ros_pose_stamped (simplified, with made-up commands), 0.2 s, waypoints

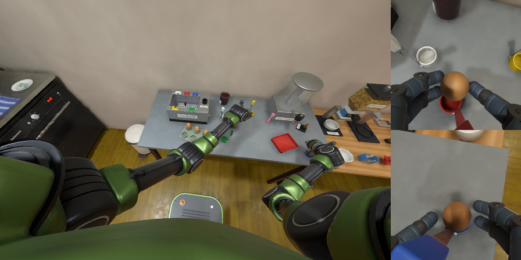R 505 -682 43, 19 -53 -83, -94 -35 0, 47, tips 0 -33 145, 12 31 146, -12 32 146. L 692 -206 97, 55 10 -83, 18 -98 0, 31, tips 0 24 145, 12 -24 146, -12 -25 146. Base. Camera 103 5 808, 52 7 -85, 12 -99 0
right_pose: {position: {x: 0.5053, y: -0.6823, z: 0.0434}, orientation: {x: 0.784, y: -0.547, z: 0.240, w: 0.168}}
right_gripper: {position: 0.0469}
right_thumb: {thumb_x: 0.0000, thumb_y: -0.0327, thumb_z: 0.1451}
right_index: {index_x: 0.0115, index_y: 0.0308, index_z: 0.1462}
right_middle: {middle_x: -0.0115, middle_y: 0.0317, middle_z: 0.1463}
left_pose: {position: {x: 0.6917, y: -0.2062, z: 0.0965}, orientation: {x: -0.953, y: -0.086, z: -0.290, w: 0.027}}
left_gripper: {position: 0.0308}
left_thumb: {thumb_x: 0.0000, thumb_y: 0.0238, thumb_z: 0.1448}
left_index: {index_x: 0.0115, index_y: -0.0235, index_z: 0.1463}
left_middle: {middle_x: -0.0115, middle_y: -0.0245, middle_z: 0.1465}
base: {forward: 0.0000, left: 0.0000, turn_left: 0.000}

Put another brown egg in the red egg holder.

right_pose: {position: {x: 0.5051, y: -0.6823, z: 0.0875}, orientation: {x: 0.784, y: -0.547, z: 0.240, w: 0.168}}
right_gripper: {position: 0.0479}
right_thumb: {thumb_x: 0.0000, thumb_y: -0.0336, thumb_z: 0.1458}
right_index: {index_x: 0.0115, index_y: 0.0306, index_z: 0.1461}
right_middle: {middle_x: -0.0115, middle_y: 0.0321, middle_z: 0.1463}
left_pose: {position: {x: 0.6735, y: -0.2072, z: 0.0776}, orientation: {x: -0.952, y: -0.090, z: -0.291, w: 0.026}}
left_gripper: {position: 0.0163}
left_thumb: {thumb_x: 0.0000, thumb_y: 0.0140, thumb_z: 0.1419}
left_index: {index_x: 0.0115, index_y: -0.0162, index_z: 0.1443}
left_middle: {middle_x: -0.0115, middle_y: -0.0157, middle_z: 0.1444}
base: {forward: 0.0001, left: 0.0004, turn_left: 0.000}
